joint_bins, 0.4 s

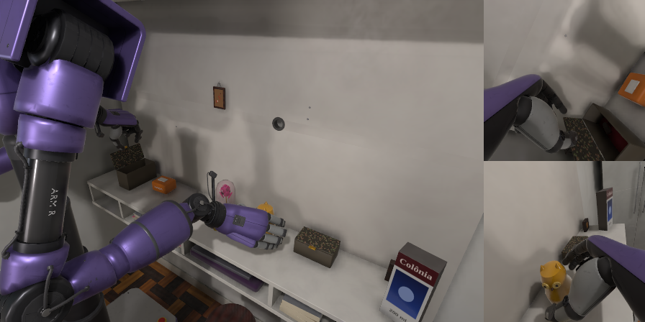R joints -29 5 3 119 -39 -45 118, 553 -515 85, 75 12 -64, 16 -99 0, 127, tips 26 5 218, 37 159 219, 7 159 219, -22 160 213, -48 162 189. L joints -13 14 -23 140 -26 -79 8, 539 308 237, 27 34 -90, -96 17 -22, 34, tips 27 -40 218, 26 -125 220, 11 -76 129, -17 -70 116, -37 -68 105. Torso joints 740. Camera -253 -969 800, 74 51 -43, 57 -82 1

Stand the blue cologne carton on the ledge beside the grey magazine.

109 152 134 147 140 118 145 201 128 128 128 128 128 128 128 128 128 128 128 128 128 129 128 128 128 128 128 128 128 128 53 128 128 128 128 128 128 128 128 128 128 128 128 128 128 128 128
